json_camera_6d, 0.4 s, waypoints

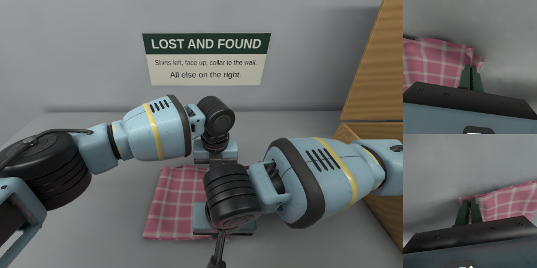R 39 223 422, -1 65 76, -100 -2 0, 7. L 42 119 544, 6 76 64, 100 -4 -6, 3. Base. Head 0 40. Camera 469, 0 -77 -64
{"right": {"position": [0.039, 0.223, 0.422], "rotation": [-0.012, 0.759, -0.651, -1.000, -0.015, 0.001], "gripper": 0.007}, "left": {"position": [0.042, 0.119, 0.544], "rotation": [0.021, -0.644, 0.765, 0.998, -0.036, -0.057], "gripper": 0.003}, "base": [0.000, 0.000, 0.000], "head": [0.001, 0.698]}

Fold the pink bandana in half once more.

{"right": {"position": [0.040, 0.224, 0.421], "rotation": [-0.012, 0.759, -0.651, -1.000, -0.015, 0.001], "gripper": 0.023}, "left": {"position": [0.042, 0.118, 0.545], "rotation": [0.020, -0.644, 0.765, 0.998, -0.037, -0.057], "gripper": 0.018}, "base": [0.000, 0.000, 0.000], "head": [0.001, 0.701]}
